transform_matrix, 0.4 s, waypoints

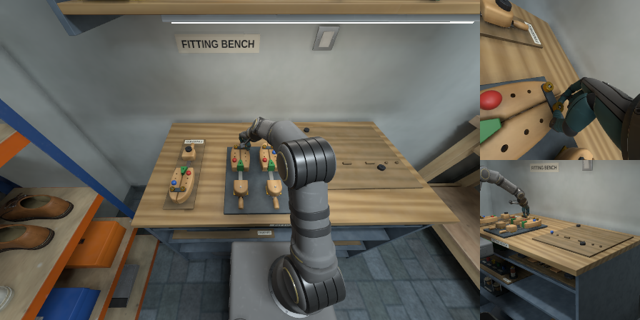R 583 139 57, 0 0 -100, 89 45 0, 6, tips 12 26 91, 15 51 92, 5 37 53. Base. Head 0 49. Camera 17 159 623, 65 0 -76, 0 -100 0
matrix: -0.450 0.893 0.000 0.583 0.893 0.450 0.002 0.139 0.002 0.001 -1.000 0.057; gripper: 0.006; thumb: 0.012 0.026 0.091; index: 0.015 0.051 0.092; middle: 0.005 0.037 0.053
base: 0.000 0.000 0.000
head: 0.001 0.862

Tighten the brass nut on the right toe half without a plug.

matrix: -0.370 0.929 0.001 0.583 0.929 0.370 0.002 0.138 0.001 0.002 -1.000 0.058; gripper: 0.000; thumb: 0.017 0.045 0.079; index: 0.019 0.033 0.080; middle: 0.005 0.038 0.053
head: -0.006 0.860
